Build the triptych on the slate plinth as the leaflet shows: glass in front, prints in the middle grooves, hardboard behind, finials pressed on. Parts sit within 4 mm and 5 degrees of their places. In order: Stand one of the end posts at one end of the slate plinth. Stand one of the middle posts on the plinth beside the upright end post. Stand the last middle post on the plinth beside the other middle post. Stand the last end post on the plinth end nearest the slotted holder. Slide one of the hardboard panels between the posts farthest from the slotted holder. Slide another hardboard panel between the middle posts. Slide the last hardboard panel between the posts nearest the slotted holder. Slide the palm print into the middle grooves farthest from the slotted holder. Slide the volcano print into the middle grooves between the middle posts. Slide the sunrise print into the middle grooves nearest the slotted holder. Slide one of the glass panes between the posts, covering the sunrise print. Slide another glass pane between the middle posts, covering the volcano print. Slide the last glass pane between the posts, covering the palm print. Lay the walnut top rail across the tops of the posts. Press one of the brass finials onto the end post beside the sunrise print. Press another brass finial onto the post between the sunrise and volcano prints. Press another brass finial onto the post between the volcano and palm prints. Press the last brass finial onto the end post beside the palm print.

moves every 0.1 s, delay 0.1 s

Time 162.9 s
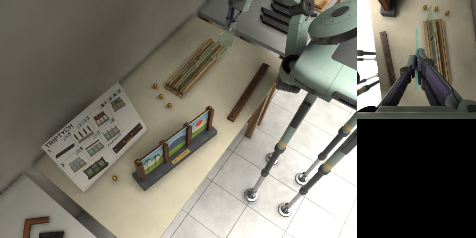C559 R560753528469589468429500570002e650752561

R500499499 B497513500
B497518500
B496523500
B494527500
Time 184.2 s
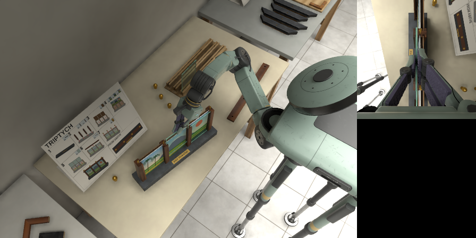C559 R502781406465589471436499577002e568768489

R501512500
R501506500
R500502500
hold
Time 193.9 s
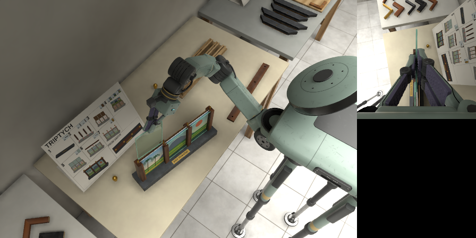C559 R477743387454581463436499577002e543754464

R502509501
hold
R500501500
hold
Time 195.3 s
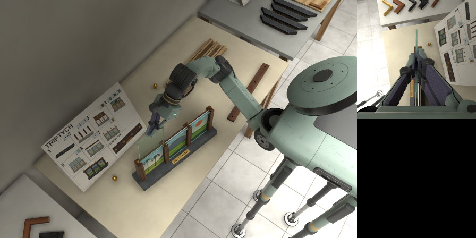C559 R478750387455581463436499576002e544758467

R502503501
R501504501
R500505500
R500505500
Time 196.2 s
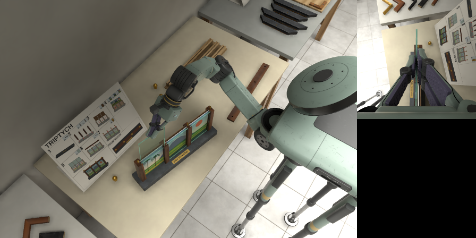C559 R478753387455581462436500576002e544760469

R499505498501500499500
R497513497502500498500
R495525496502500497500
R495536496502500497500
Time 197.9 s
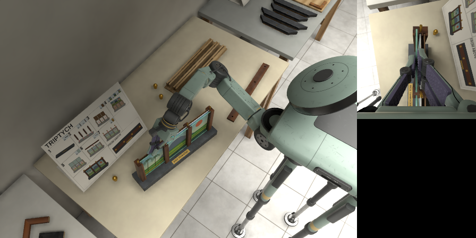C559 R476786385458584465435500576002e543776476

hold
hold
hold
hold
R500497500
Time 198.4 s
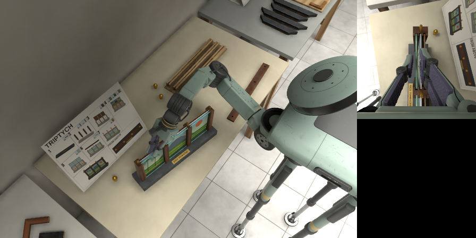C559 R476786385458584465435500576013e543776476

R500492500
R499484505501500500500
R497476514504500500500
R498476528507500500540
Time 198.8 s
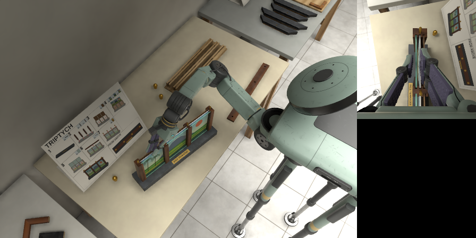C559 R476783386458584465436499576013e543774475

R499481541509500500540
R505490550511500500540e518495513
R512497554511500499540e523498517
R520504552511499498538e527502520
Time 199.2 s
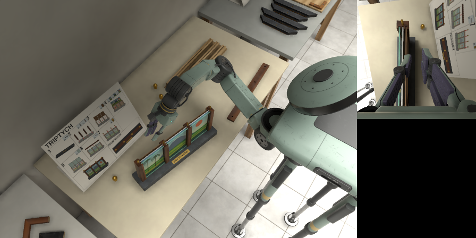C559 R476775401458588476435490576024e548769477

R526508551510499497500
R530511548509499497500e539500523
R533514546508499496500e546496523
R535515545508499496500e547499521
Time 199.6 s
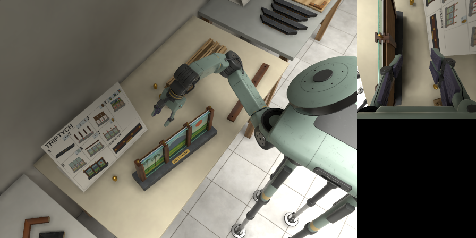C559 R486777422461591487434482573059e561770486

R536517542507499496500e551497517
R537518541506499496500e551501515
R539517540505499495500e553501512
R540518539505499495500e553503509
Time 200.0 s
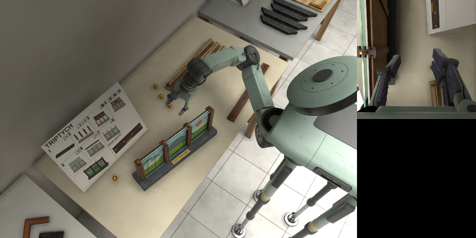C559 R501784439465594496432478570062e582769494

R540519538505499495500e557500505
R541519536504498495500e555501501
R542519535503498494500e553507500
R543520534503498494500e557504495
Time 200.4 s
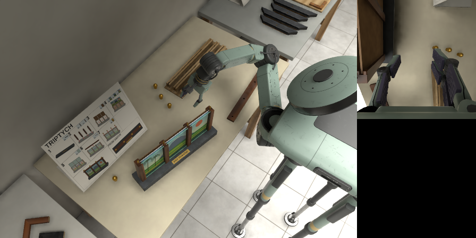C559 R517792455471596501429478567062e605771497

R543520533503499495500e554505491
R544519532503499495500e556502486
R545520531502498494500e553505484
R544519530501498494500e552500479
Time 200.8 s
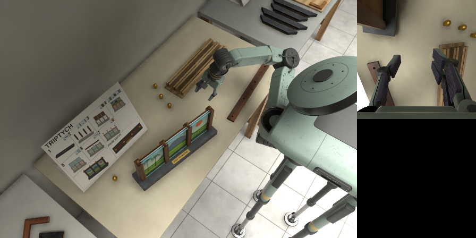C559 R535800469477597505427480565062e628774494

R546520530501498494500e549507479
R547520529501498495500e547506475
R546521527501497495500e544506473
R548521526500497494500e540508473
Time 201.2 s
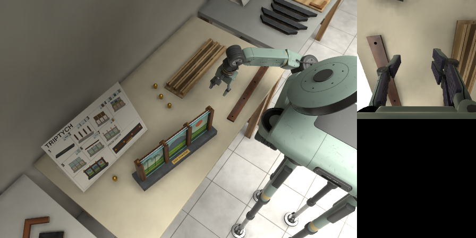C559 R554808481484599505423484562062e649776485

R548520524500497494500e536502470
R548521524499497494500e534506471
R549522523499497494500e531502469
R548522522498497495500e527500469
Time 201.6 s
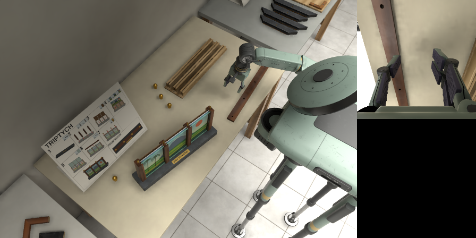C559 R573817491492600504419491559062e664778473

R547521521498497495500e522502473
R540518517498497495500
R530513512498498496500
R516507506
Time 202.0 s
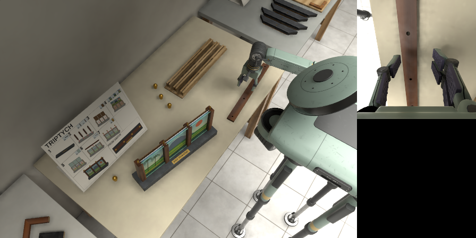C559 R592825499498600501417498555062e674781462

R507503503500499499500
R502501501
hold
hold
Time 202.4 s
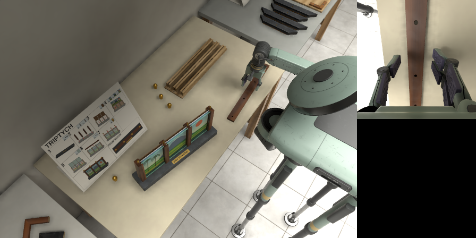C559 R597827501500600500416500554062e676783460

R500505500
R500512500
R501519500500501499500
R501522500501501499487
R500519499
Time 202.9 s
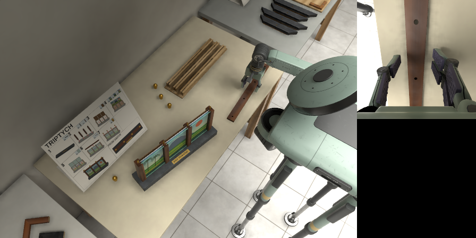C559 R597832501500600500416500554062e676784460

R500511499
R500504500
hold
hold
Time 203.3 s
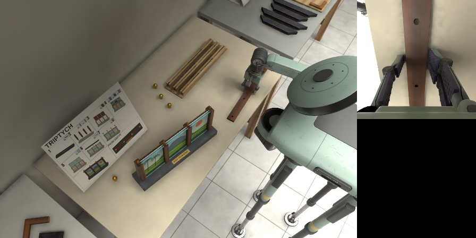C559 R597837501501600501416500554049e677787460

R500500500500500500480
hold
hold
hold
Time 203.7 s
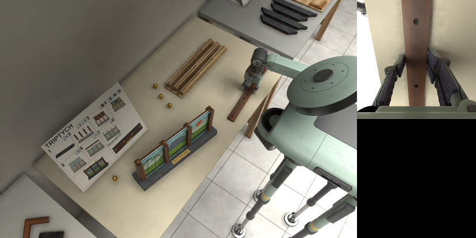C559 R597837501501600501416500554040e676787460

hold
hold
hold
hold
R500494500
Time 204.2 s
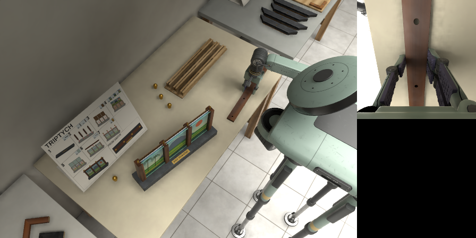C559 R597837501501600501416500554039e676787460

R498488500
R490482501500502500500
R479480502500505499500
R464483502500507498500
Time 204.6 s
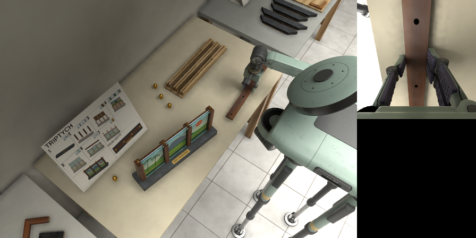C559 R594832501501600501417500556039e675785461

R453488502501508498500
R446491501501508499500
R445492500501507499500
R445492498501505500500
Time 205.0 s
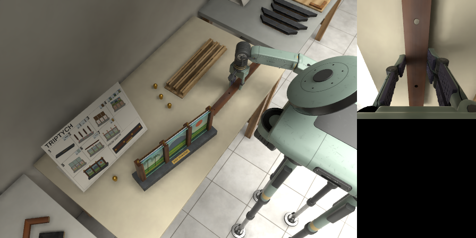C559 R575827502504600501424502565039e661776475

R445492495502503501500
R447492492501502501500
R448491489501502501500
R447491485501502501500
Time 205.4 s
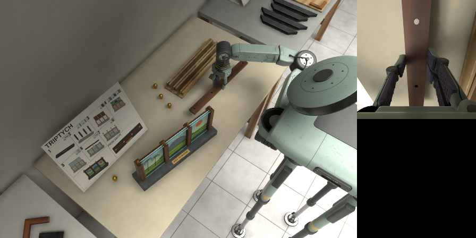C559 R553824499504600502428502569039e642770487

R449491482501502501500
R451490478500502501500
R452488474500502502500
R457488470e457496506
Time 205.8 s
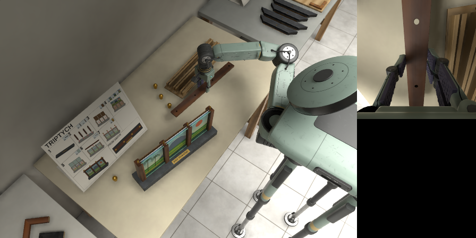C559 R532820491504600502430501571039e622765493

R458486466500502501500e455501506
R461485462500502501500e456499503
R465484461
R470482458500501501500
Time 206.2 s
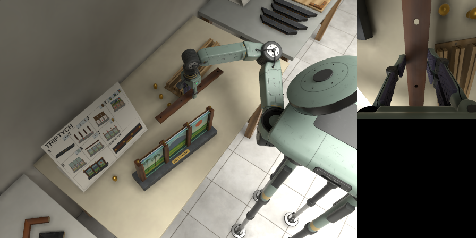C559 R515814477503600503432500573039e603764494

R473480456499501501500e463494494
R476478454499501501500e462499494
R479478455499501501500e465495491
R481476454e468486486
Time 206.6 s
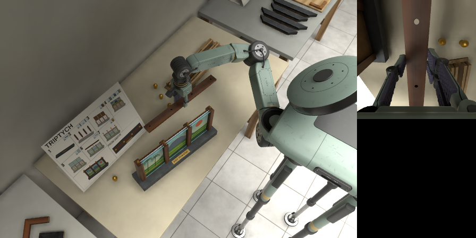C559 R504806459502600502433500574039e587761492

R484474454500501501500e467491486
R487473454500501501500e466496486
R489473455499501500500e469492483
R490470454499501500500
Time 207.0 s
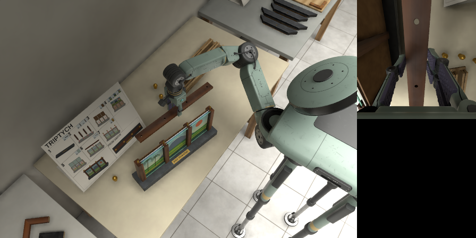C559 R498796440501600502434499575039e573757486

R491468454499501501500e471487478
R492469457e469494479
R493470460e473492477
R495477469499501500500
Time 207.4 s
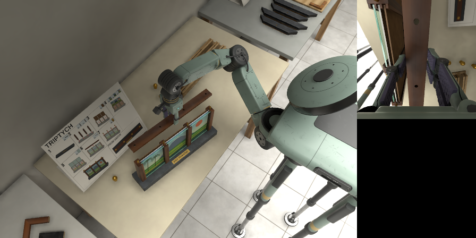C559 R494783422500600501435500576039e561752477

R497484479
R499492490
hold
hold
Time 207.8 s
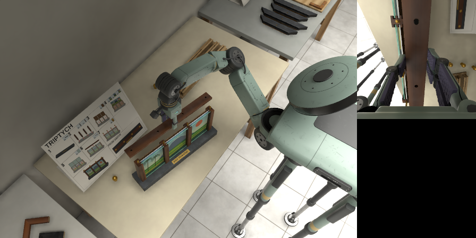C559 R493777414500600500436500577039e556748470

R504501495
R509503489
R513505484e495505501
R514506483e490512502
R510507488e491511502
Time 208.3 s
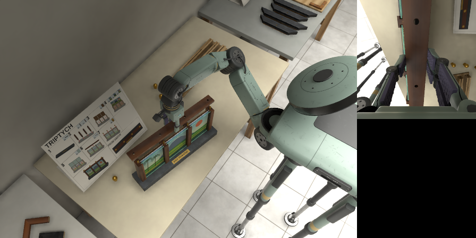C559 R496778410500600500436500577039e555749471

R505506494
R501503499
R500501500
hold
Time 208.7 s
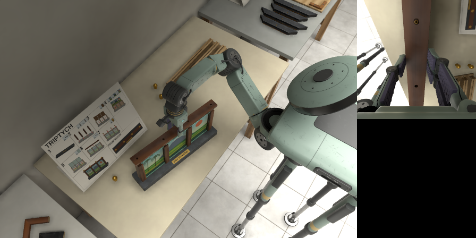C559 R499781407500600500436500577039e553752471

hold
hold
R500502500
R500504500
R500505500
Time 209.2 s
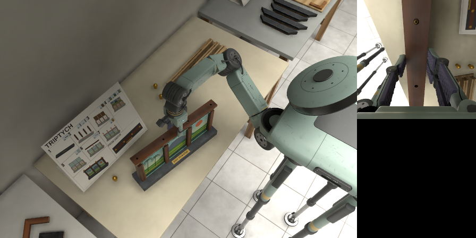C559 R499781407500600500436500577039e553752471

R500505500
R500504500
R500504500
R500505500
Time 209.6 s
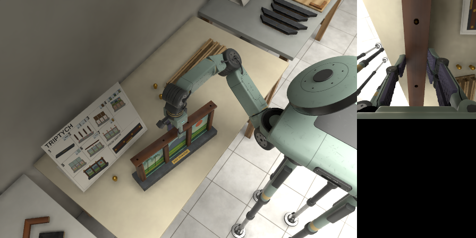C559 R499783407500600500436500577039e553753472

R500505500
R500505500501499500500
R500504500
R500505500
